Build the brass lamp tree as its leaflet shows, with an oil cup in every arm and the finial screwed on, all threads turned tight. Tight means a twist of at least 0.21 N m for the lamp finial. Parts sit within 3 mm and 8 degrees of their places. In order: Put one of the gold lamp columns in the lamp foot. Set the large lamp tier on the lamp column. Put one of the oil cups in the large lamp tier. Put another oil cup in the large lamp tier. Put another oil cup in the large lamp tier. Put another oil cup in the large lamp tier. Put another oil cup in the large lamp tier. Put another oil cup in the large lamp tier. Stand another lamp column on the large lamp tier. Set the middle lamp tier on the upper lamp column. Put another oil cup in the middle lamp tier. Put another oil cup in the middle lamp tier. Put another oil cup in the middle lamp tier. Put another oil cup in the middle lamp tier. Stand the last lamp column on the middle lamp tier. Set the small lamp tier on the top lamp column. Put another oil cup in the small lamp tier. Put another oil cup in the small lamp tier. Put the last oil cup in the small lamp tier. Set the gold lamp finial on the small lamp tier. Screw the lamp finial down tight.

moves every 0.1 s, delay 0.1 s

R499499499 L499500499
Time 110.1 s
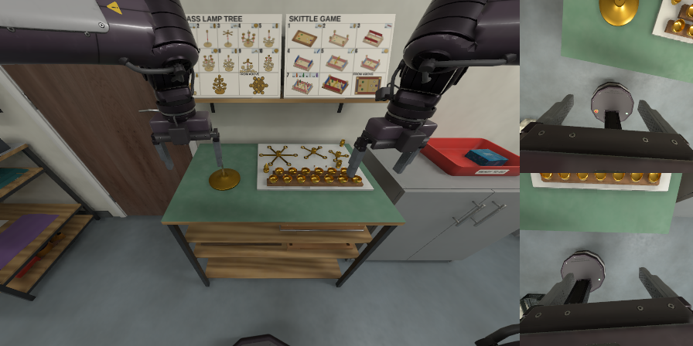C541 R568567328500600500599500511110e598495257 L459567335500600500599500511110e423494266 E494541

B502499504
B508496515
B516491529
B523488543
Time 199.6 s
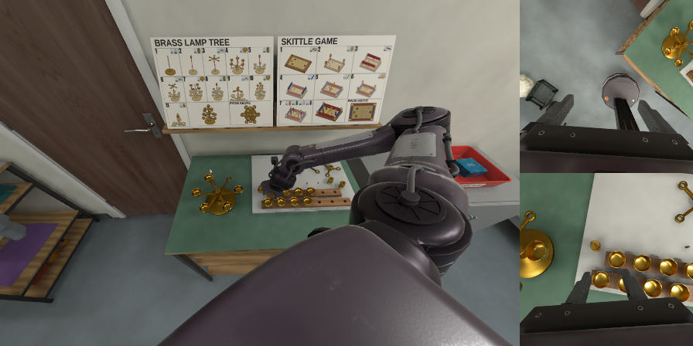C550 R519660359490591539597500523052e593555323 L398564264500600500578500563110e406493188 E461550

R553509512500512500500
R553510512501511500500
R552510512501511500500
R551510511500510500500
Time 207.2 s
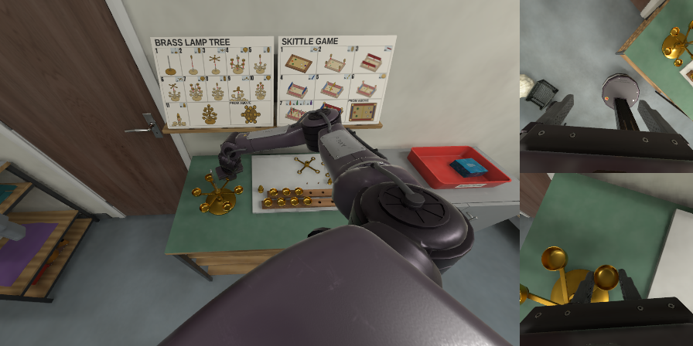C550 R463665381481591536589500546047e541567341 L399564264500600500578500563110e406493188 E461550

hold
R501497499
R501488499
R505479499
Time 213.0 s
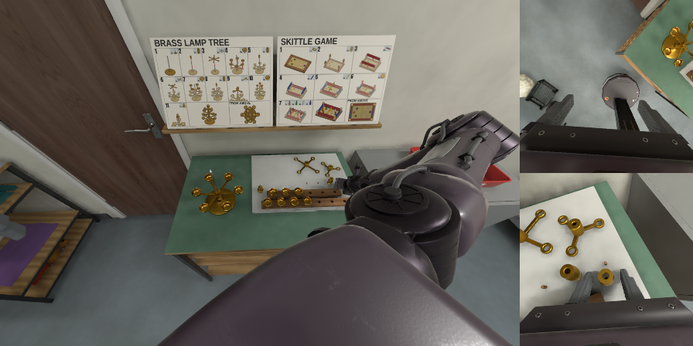C550 R605680381515579559597500475046e601553314 L398564264500600500578500563110e405493188 E461550

R500499499500500500460
R499499499501500500460
R499499498501500500461
R500499498
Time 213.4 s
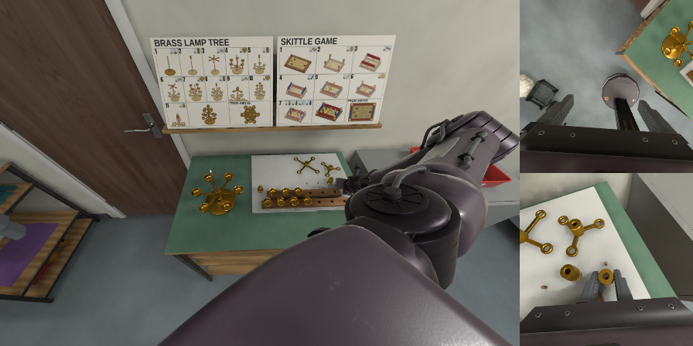C550 R605680381515579560597500475023e601553314 L398564264500600500578500563110e405493188 E461550

hold
R500492498
R500481498e509487489
R496468499500499500500e512480482 Le499499502
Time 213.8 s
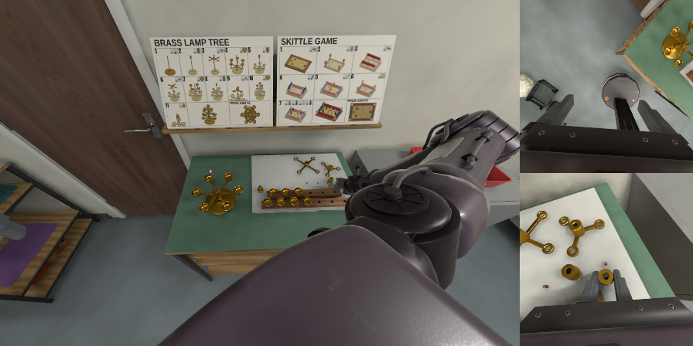C550 R606678380515579560597500475023e601552313 L398564264500600500578500563110e405493188 E461550

R487459498500497500500
R477456496500495500500
R466459496500493500500
R459465495500493500500
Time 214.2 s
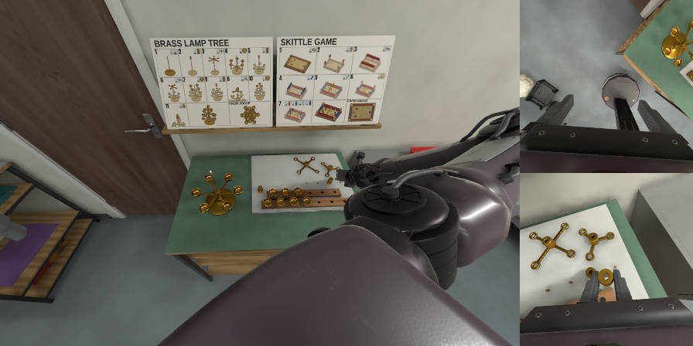C550 R598661380512579560598500480023e607542302 L398564264500600500578500563110e405493188 E461550

R455470494501493500500
R453473494501492500500
R452475494500492500500
R452476493500492500500
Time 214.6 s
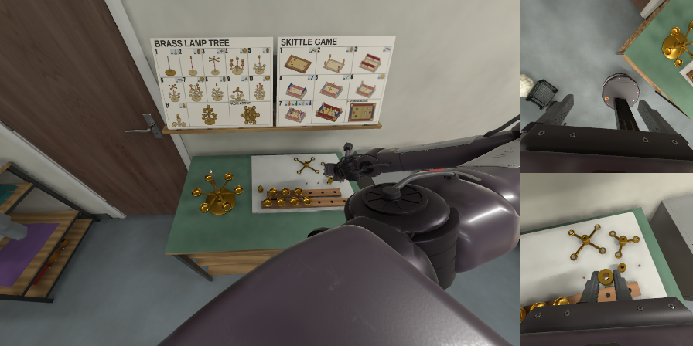C550 R578648378505579562600500492023e610537295 L398564264500600500578500563110e405493189 E461550

R451478493500491500500
R449479493500491500500
R449480492500491500500e498511509
R449481492500491500500
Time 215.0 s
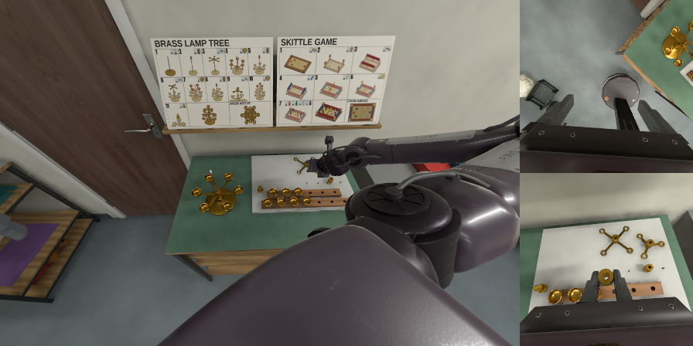C550 R556639375497579561600500505023e610538296 L398564264500600500578500563110e405493189 E461550

R449482493500491500500
R449484492500491500500
R448484492500490500500
R447484492500490501500
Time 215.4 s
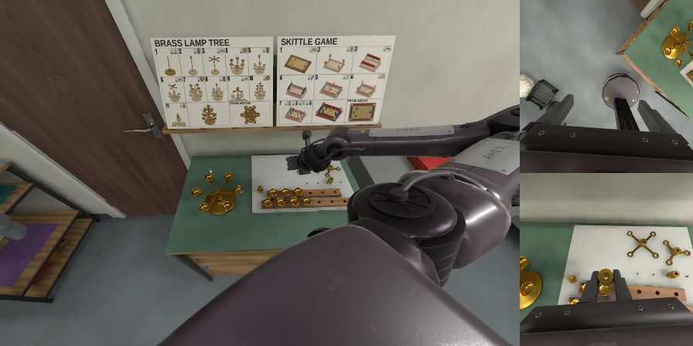C550 R533632372488579560598500519023e607543303 L398564264500600500578500563110e405493189 E461550

R448485492500491501500
R448486492500491500500
R448486491500491500500
R447487492500491500500
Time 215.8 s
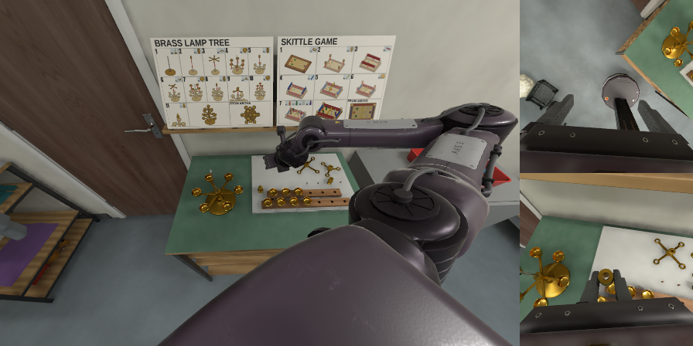C550 R510626369479579558594500534023e599550316 L398564264500600500578500563110e405493189 E461550

R447488492501492500500
R447489492501492500500
R448490491500492500500e456509528
R447491491500492500500
